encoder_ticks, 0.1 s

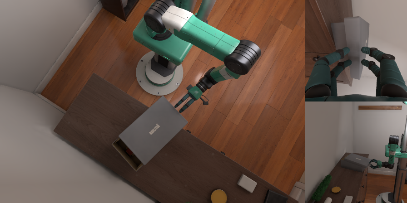R joints -84 69 121 97 -79 10, 336 298 104, 95 -25 -17, 16 -5 99, 27, tips 18 -23 145, 18 20 144, -18 21 144, -18 -20 144. Torso joints 855. Camera 489 229 1140, -10 -7 -99, -53 85 0
1090,2834,3422,3153,1149,2167,27,18,-23,145,18,20,144,-18,21,144,-18,-20,144,855

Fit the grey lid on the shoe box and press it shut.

1114,2749,3466,3125,1246,2126,39,18,-28,147,18,28,147,-18,28,147,-18,-28,147,855
